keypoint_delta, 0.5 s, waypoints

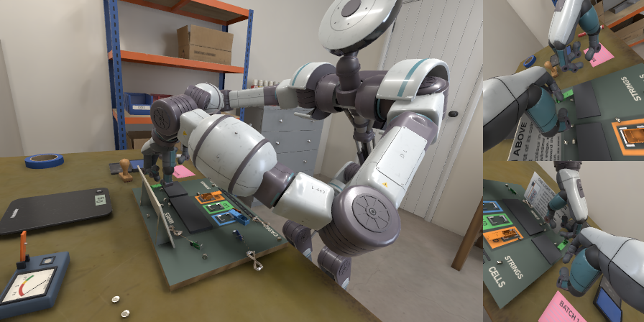R -203 286 771, 0 100 0, -54 0 -84, 3, tips 24 41 133, 27 75 136, 9 54 93. L -218 300 637, 0 100 0, 74 0 -67, 10, tips 24 -37 133, 26 -79 135, 9 -54 93. Base. Camera 357, 3 31 95, 100 -9 0

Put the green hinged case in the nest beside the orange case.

R499501500498499496503499503t500500500i500500500m499500500 L454510524496500498504500494t500500500i500500500m500500499 B500500500
